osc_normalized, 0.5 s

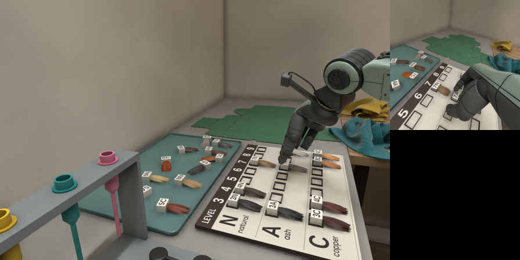R 510 88 865, 17 36 -92, 75 -65 -12, 24, tips 19 27 148, 19 89 152, 8 52 89, -14 49 79. Base. Camera -6 514 1149, 89 -32 -32, -35 -94 -3

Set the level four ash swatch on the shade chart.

[0.218, 0.274, 0.027, -0.235, 0.068, 0.451, 0.60, 0.000, 0.000, 0.000, 0.018, -0.030, -0.010, 0.000, 0.000, 0.000, 0.000, 0.000, 0.000, 0.000, 0.000, -0.001]
